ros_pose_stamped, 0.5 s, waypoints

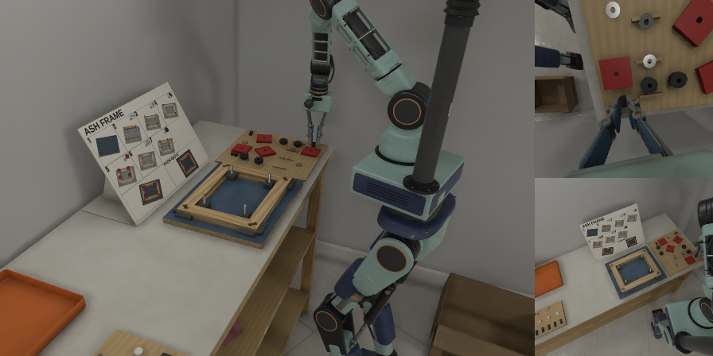R 424 -182 28, 0 -1 -100, 92 40 0, 13. Base. Camera -371 1191 772, 51 -70 -50, -80 -61 4
pose: {position: {x: 0.4243, y: -0.1822, z: 0.0284}, orientation: {x: 0.549, y: 0.836, z: -0.002, w: 0.003}}
gripper: {position: 0.0129}
base: {forward: 0.0000, left: 0.0000, turn_left: 0.000}

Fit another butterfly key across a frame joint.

pose: {position: {x: 0.4309, y: -0.1593, z: 0.0907}, orientation: {x: 0.576, y: 0.818, z: 0.002, w: 0.001}}
gripper: {position: 0.0070}
base: {forward: -0.0001, left: 0.0001, turn_left: 0.000}
